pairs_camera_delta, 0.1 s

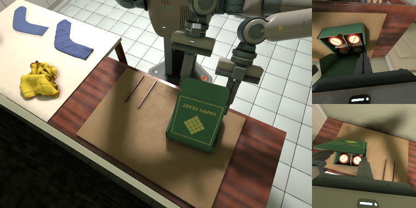R 95 -69 652, -13 84 52, -93 -29 24, 0. L 232 22 639, -17 89 42, 94 28 -21, 2. Camera 746, -7 -46 -88

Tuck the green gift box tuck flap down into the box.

R: position x=+11 y=-44 z=-37 rotation rx=+9.8 ry=+2.6 rz=-2.2 | L: position x=+0 y=+1 z=+0 rotation rx=-0.2 ry=+0.0 rz=-0.2 grip=-2
